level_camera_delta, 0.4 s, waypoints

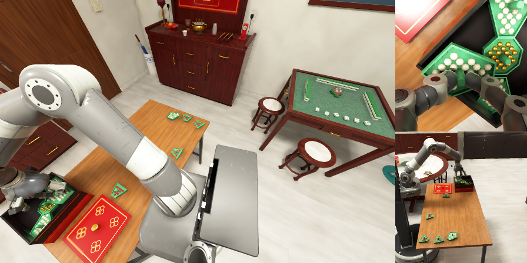R -645 640 131, -9 100 -3, -94 -9 -32, 7, tips 0 -17 176, 30 95 176, 0 14 178, -30 96 176. Base. Head -76 53. Camera 813, 0 80 60, 100 0 0

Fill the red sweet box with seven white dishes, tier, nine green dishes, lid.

R500504500500499501493t500511496i500500500m500481492r500500500 B500500500
